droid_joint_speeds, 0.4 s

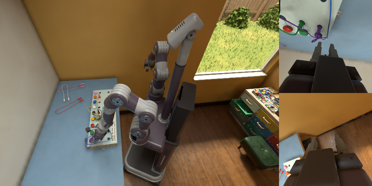R joints 62 -12 29 122 1 7 13, 234 -517 259, 26 -48 -84, -95 -28 -13, 60. L joints 9 -12 59 119 40 -18 162, 358 278 122, 42 26 -87, -54 84 0, 28. Torso joints 670. Base. Camera -55 606 1043, 22 -68 -70, -94 -35 5

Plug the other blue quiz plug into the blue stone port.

[0.00, 0.00, 0.00, 0.00, 0.00, 0.00, 0.00, 0.36, 0.04, 0.00, 0.38, -0.27, -0.26, -0.09, 0.24, 0.81, 0.000, 0.000, 0.000, 0.000]
